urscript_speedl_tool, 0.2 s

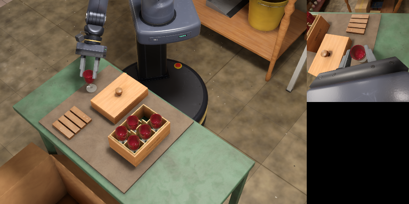R -284 1162 1028, -16 68 -71, -97 0 22, 41. Base. Camera 1260, -2 79 61, 100 2 0

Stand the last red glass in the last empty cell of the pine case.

speedl(in_tool([0.085, -0.004, -0.076, 0.07, 0.00, -0.05]), a=5)
rq_move(182)
set_base([0.000, 0.000, 0.00])
